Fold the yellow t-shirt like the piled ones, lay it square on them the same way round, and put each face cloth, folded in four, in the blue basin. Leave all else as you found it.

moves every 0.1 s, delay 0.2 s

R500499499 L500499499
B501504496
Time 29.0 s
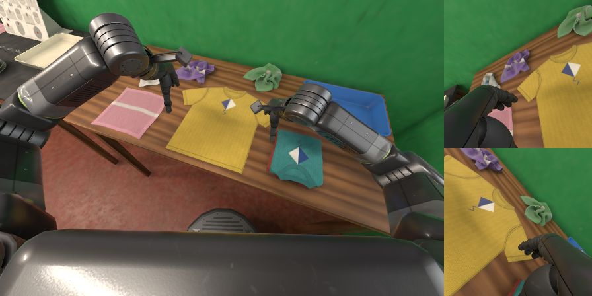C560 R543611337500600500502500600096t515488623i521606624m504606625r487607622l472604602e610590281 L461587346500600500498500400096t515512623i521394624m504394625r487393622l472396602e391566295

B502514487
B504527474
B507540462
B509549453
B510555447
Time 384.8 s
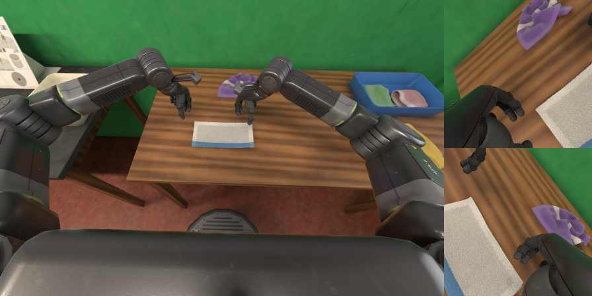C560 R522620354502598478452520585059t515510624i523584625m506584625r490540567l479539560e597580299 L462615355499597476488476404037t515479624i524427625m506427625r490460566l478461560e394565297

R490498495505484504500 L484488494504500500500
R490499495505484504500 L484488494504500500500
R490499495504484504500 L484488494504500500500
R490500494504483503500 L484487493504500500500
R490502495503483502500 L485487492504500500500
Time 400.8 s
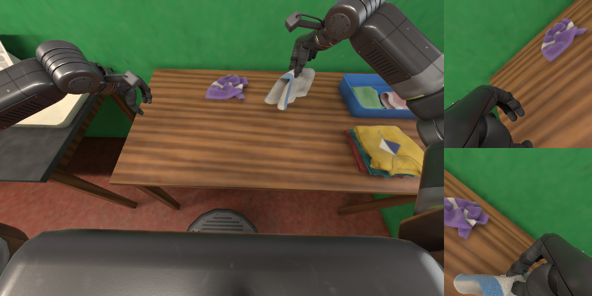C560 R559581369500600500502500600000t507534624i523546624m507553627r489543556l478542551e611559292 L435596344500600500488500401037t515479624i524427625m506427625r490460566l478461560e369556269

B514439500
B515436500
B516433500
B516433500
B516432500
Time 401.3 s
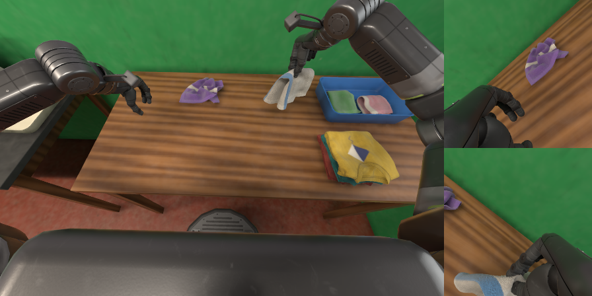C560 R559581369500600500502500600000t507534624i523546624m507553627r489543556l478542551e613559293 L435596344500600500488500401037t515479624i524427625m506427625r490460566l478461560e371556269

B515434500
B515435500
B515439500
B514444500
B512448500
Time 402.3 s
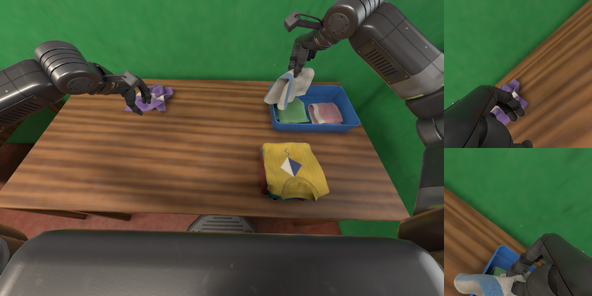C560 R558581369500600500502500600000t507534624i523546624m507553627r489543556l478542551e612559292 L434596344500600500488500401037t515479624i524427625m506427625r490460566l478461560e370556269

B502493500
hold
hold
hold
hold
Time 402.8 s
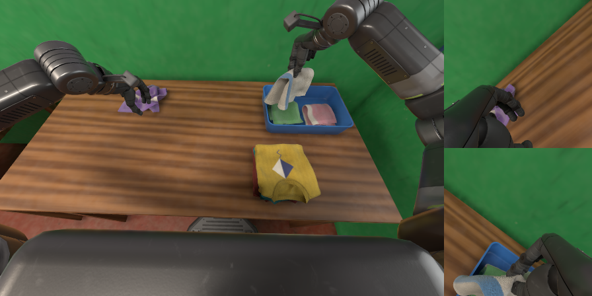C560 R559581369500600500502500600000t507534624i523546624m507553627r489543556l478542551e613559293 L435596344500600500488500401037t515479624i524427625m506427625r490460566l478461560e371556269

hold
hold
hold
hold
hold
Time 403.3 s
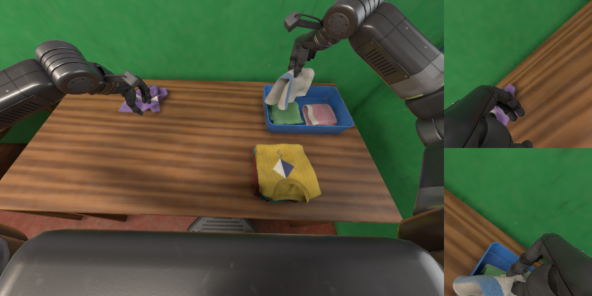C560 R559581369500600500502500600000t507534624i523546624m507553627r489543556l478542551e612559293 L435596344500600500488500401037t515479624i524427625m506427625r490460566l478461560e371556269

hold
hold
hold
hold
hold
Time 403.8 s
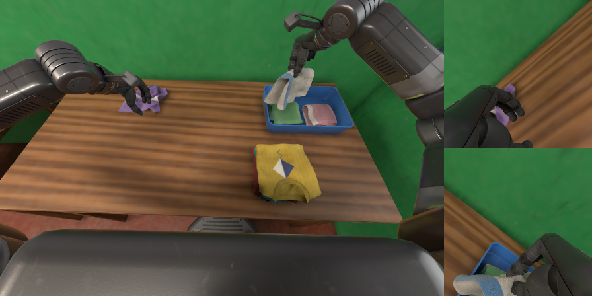C560 R559581369500600500502500600000t507534624i523546624m507553627r489543556l478542551e613559293 L435596344500600500488500401037t515479624i524427625m506427625r490460566l478461560e371556269

hold
hold
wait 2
R502500499500502500500
R505503500499505500500
R508506502498508500500
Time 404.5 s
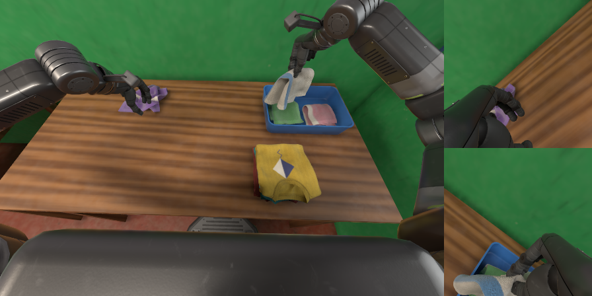C560 R559581369500600500503500600000t507534624i523546624m507553627r489543556l478542551e613559293 L435596344500600500488500401037t515479624i524427625m506427625r490460566l478461560e371556269

R511508503498511499500
R513510503498513499500
R514511503497515499500
R514511503497515500500
R515511504497515499500
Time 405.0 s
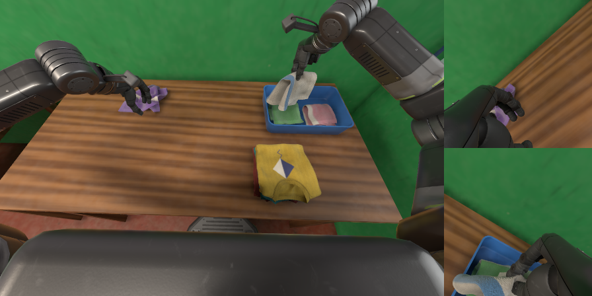C560 R564586371501600496522503598000t507534624i523545624m507553627r489543556l478542551e611560294 L435596344500600500488500401037t515479624i524427625m506427625r490460566l478461560e371556269

R515511504497515499500
R514511504498515499500
R513511503498514499500
R512509503498512499500t513537483
R510507502498510500500
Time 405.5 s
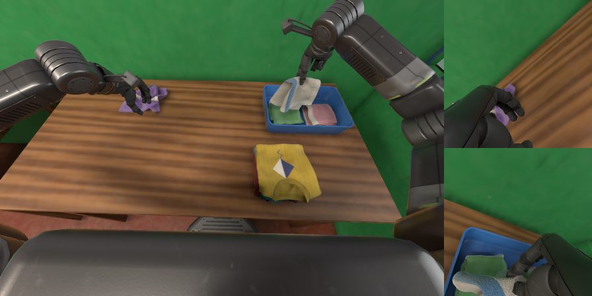C560 R571592373500600492546507589000t505535624i523545624m507553627r489543556l478542551e609562296 L435596344500600500488500401037t515479624i524427625m506427625r490460566l478461560e371556269

R507505501499507500500
R505502500
hold
hold
hold
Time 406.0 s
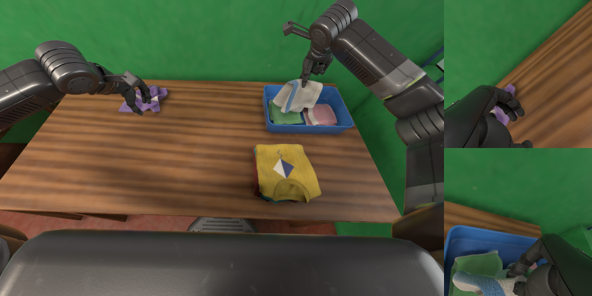C560 R574595374500599490555509583000t505535623i523544624m507553627r489543556l478542551e608562296 L435596344500600500488500401037t515479624i524427625m506427625r490460566l478461560e371556269

hold
hold
hold
R500499499
hold
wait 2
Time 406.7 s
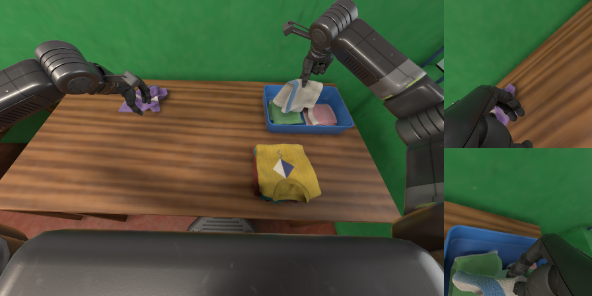C560 R574595374500600490555508583000t505535623i523544624m507553627r489543556l478542551e608562296 L435596344500600500488500401037t515479624i524427625m506427625r490460566l478461560e371556269

hold
R499502498499503500500
R498505498498505499500
R497510497497508499500
R496513496497510499500
R497516493495507499500
R499517492494503500500e497503502
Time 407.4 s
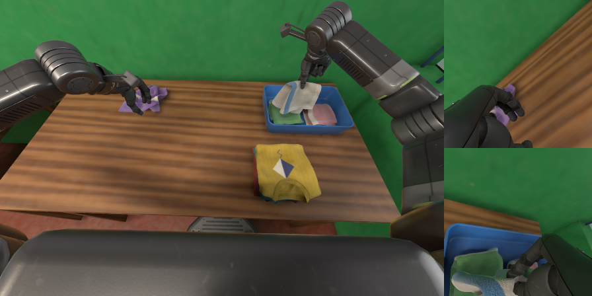C560 R573597374500599488560510580000t505535623i523544624m507553627r489543556l478542551e606563298 L435596344500600500488500401037t515479624i524427625m506427625r490460566l478461560e371556269

R501516489493501500500
R501515487493500500500
R500513486493500500500
R500513489493500501500
R500514499494500501500
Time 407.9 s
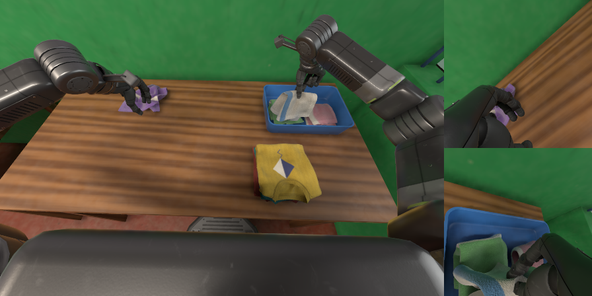C560 R573606368500597477565518574000t504535623i523544624m507553627r489543556l478542551e604566298 L435596344500600500488500401037t515479624i524427625m506427625r490460566l478461560e371556269

R501515509495500500500
R501514514496500500500
R501513515496500500500
R501512514495500500500
R500510513495500500500
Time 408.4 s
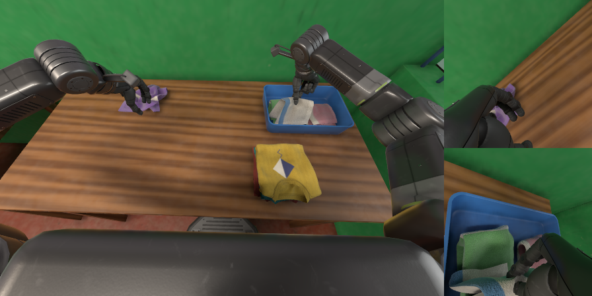C560 R573613370499595468565525572000t504535623i523544623m507553627r489543556l478542551e599568301 L435596344500600500488500401037t515479624i524427625m506427625r490460566l478461560e371556269

R500507510496500500500
R501505507498500500500
R501503503499500500500
hold
hold
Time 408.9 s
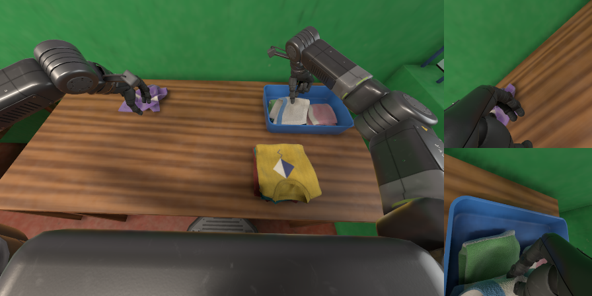C560 R573618376499592461564530570000t504535623i523544623m507552627r489543556l478542551e592568305 L435596344500600500488500401037t515479624i524427625m506427625r490460566l478461560e371556269

hold
R501500502
R501502505500499500500
R502505509499498501500
R502508512499498501500
R502509513499498501500
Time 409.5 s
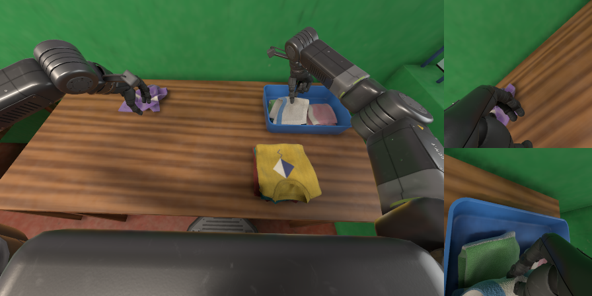C560 R573619377499592461564531571000t504535623i523544623m507552627r489543556l478542551e589567306 L435596344500600500488500401037t515479624i524427625m506427625r490460566l478461560e371556269

R501509514499497501500
R501509514500497501500
R501509513500497501500
R501507510501497501500
R501504507501497501500
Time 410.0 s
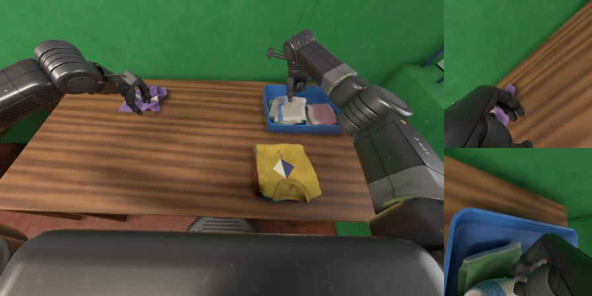C560 R573624384499591459560533573000t504535623i523544623m507552627r489543556l478542551e580567310 L435596344500600500488500401037t515479624i524427625m506427625r490460566l478461560e371556269

hold
hold
hold
hold
R501494496501500500500 L499498498
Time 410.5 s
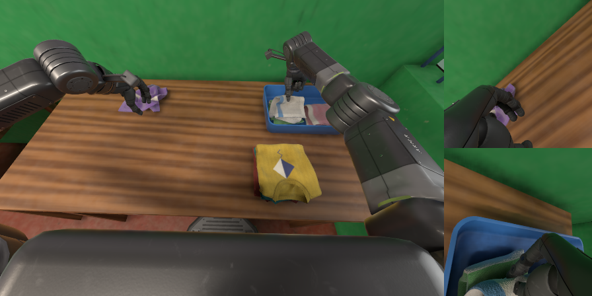C560 R574625387499592460558533575000t505535623i523544623m507552627r489543556l478542551e577567311 L435596344500600500488500401037t515479624i524427625m506427625r490460566l478461560e371556269

R500488493502500500500 L496498497
R501480489504500501500 L493497495
R500474485506500501500e534496488 L492496494
R501468483508500500500e537493485 L491496494
R500463482509499500500 L489496494
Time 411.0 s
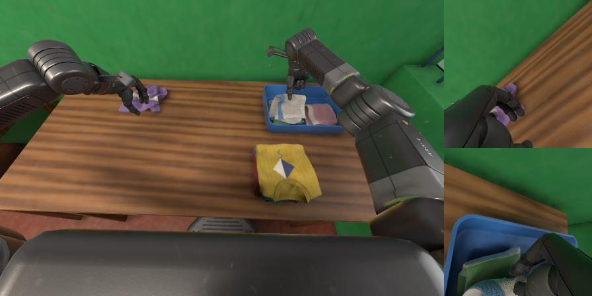C560 R573619384499594465557529576000t505535623i523544624m507553627r489543556l478542551e588567307 L432595342500600500488500401037t515479624i524427625m506427625r490460566l478461560e370555266

R500460483510497501500 L489497495
R499458484510495501500 L489497495
R498459485510495501500 L490497495
R498462485510495501500 L490496495
R497469486509493501500 L490497496
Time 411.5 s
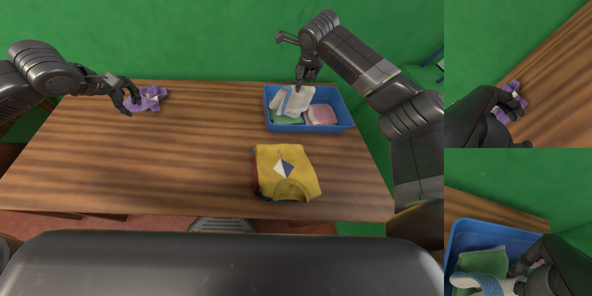C560 R573600377500598481553516583000t505536623i523544624m507553628r489543556l478542551e603563300 L427594340500600500488500401037t515479624i524427625m506427625r490460566l478461560e367554260

R495475486508490501500 L490497496
R488480487506487501500 L491497495
R482483488504485501500m496477486e508494494 L491496495
R474485489503484501500 L491497494
R469487490502483501500 L491497495
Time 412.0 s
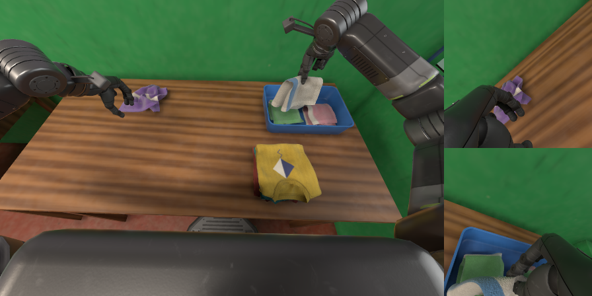C560 R568588371501600494537505593000t506536623i523545624m507553628r489543556l478542551e610560295 L422593338500600500488500401037t515479624i524427625m506427625r490460566l478461560e366553256

R464489490502483501500 L491498494
R463491490503483501500 L491498495
R464493490503484501500 L492498495
R466496489502484501500 L493498496
R466498489501484501500 L494498496
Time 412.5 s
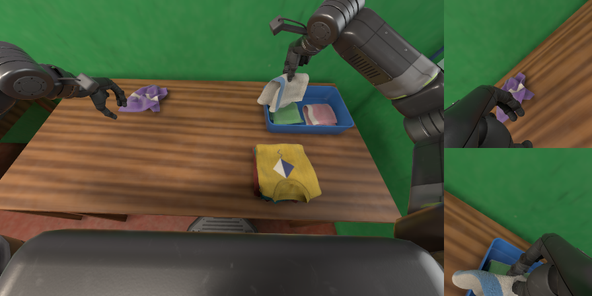C560 R551584367501600499509501600000t506536624i523545624m508553628r489543556l478542551e609560296 L417592336500600500488500401037t515479624i524427625m506427625r490460566l478461560e365552251

R466500489500485501500e492500506 L494499496
R466501489500485501500 L495499496
R465501489500485501500t512537483 L496499497
R465503488500485500500 L496499497
R464503488500485500500 L496498497
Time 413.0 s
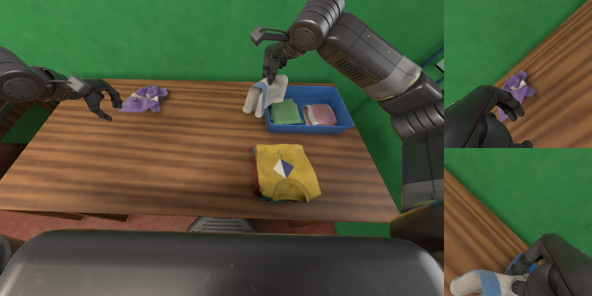C560 R534584362500600500483500599000t507536624i523546624m508553628r489543556l478542551e604561300 L414593335500600500488500401037t515479624i524427625m506427625r490460566l478461560e364551247

R463504489500486500500 L496498496
R463504489500486501500 L496499497
R463505489500485501500 L496499497
R464505489500485501500 L496499497
R464505490500485500500e480501510 L496498496
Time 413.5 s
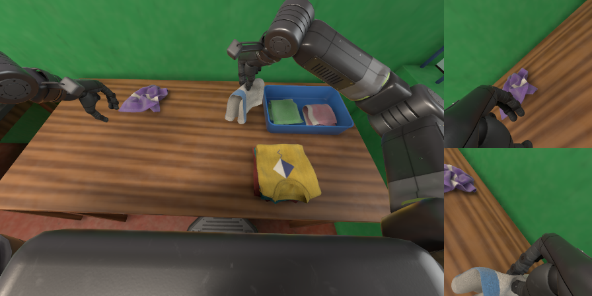C560 R515587356500600500459500591000t508536624i523546624m508553628r489543556l478542551e595563305 L412593334500600500488500401037t515479624i524427625m506427625r490460566l478461560e364550245

R464505490500485500500e479500510 L496499496
R464505491500486500500 L495499497
R465507491500487501500 L495499497
R466509492501487501500 L494498496
R467511492501488501500 L494498496
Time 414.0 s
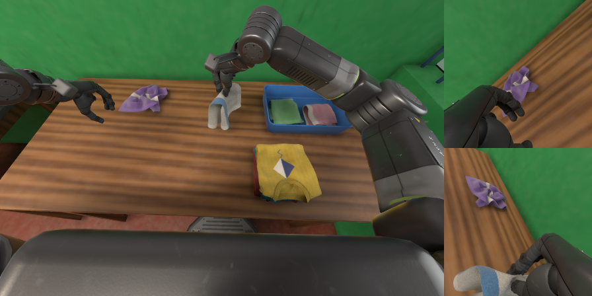C560 R497590352500600499438501578000t508536624i524547624m508553628r489543556l478542551e584564310 L409592332500600500488500401037t515479624i524427625m506427625r490460566l478461560e364550242

R467513492500489500500 L494498496
R467515492500490500500 L494499496
R469516494500490500500 L495499496
R474515495500491501500 L495499496
R480512496500493501500 L496499497
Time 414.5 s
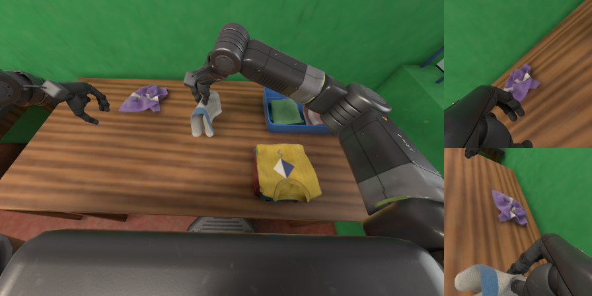C560 R480597348500600500424500565000t509536624i524547625m508553628r489543556l478542551e572568312 L406592331500600500488500401037t515479624i524427625m506427625r490460566l478461560e364549238

R486508497500495501500 L498499497
R492503498501497500500 L500499498
hold
R501499499
hold
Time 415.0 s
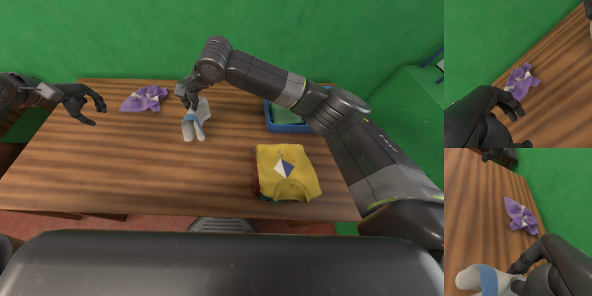C560 R473601347500600500420500559000t509536624i524547625m508553628r489543556l478542551e567570312 L404592330500600500488500401037t515479624i524427625m506427625r490460566l478461560e364548237

hold
hold
hold
hold
R502498500
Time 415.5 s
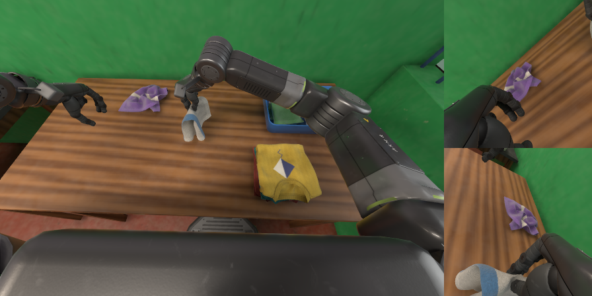C560 R473601347500600500420500559000t509536624i524547625m508553628r489543556l478542551e567570312 L404592330500600500488500401037t515479624i524427625m506427625r490460566l478461560e364548237

hold
hold
hold
hold
hold
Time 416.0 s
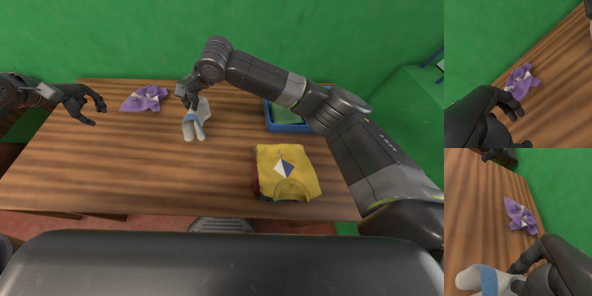C560 R474601347500600500420500559000t509536624i524547625m508553628r489543556l478542551e567570312 L404592330500600500488500401037t515479624i524427625m506427625r490460566l478461560e364548237

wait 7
R496499499499499499500
R490499499498499498500
R483500500497499496500
R480501500496498495500
R478502500496498494500e468487503
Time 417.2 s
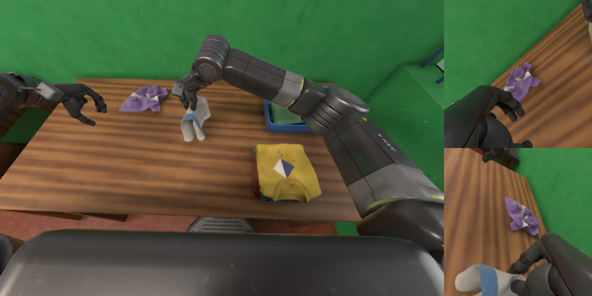C560 R471601347502600498419502559000t509536624i524547625m508553628r489543556l478542551e562569313 L404592330500600500488500401037t515479624i524427625m506427625r490460566l478461560e364548237

R479503501496498493500e467480503
R482504501495498493500e468481501
R486505501495498493500e470484500
R492505500495498493500e474487499
R496507500495498493500e477489498
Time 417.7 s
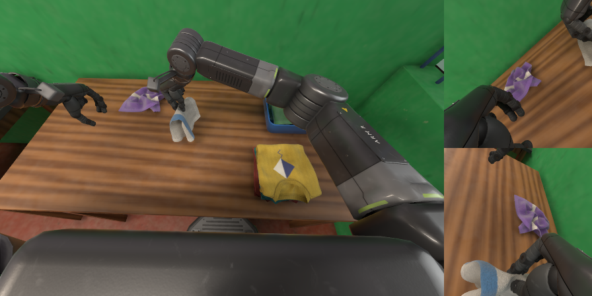C560 R461603348514599490418517555000t509536624i524547625m508553628r489543556l478542551e547562314 L404593330500600500488500401037t515479624i524427625m506427625r490460566l478461560e364548237

R500509500495498493500e481489498
R503514499495498492500e482490497 L501498499
R506516500495498492500e483492497
R507517499496498492500e485497496
R509518499497497494500
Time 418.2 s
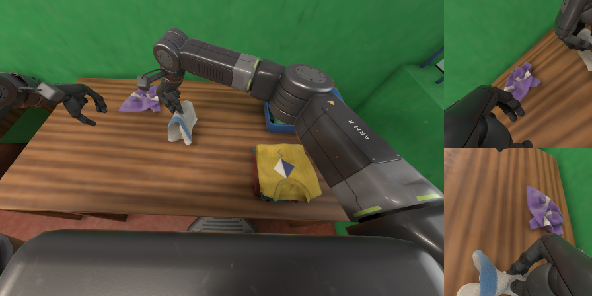C560 R460609348527595482420532551000t509536624i524547625m507552628r489543556l478542551e539557313 L404592330500600500488500401037t515479624i524427625m506427625r490460566l478461560e364548237

R510516499498497497500
R512514499499497499500
R513513499500497501500
R513511499501497501500
R512510498501497501500
